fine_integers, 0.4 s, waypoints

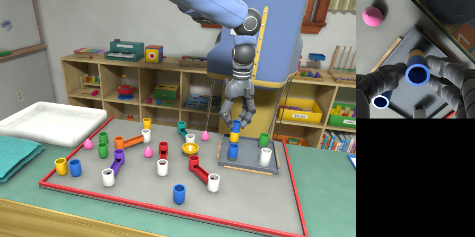R 477 59 106, -1 2 -100, -77 64 2, 22, tips 0 -23 176, 15 21 177, -15 22 177. Base. Camera 1354 229 548, -81 -38 -44, -44 90 3
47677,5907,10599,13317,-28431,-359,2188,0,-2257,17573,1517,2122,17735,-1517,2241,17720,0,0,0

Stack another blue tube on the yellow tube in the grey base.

47638,5847,10626,13302,-28424,-337,3005,0,-2772,17601,1517,2613,17767,-1517,2729,17745,3,-8,-1
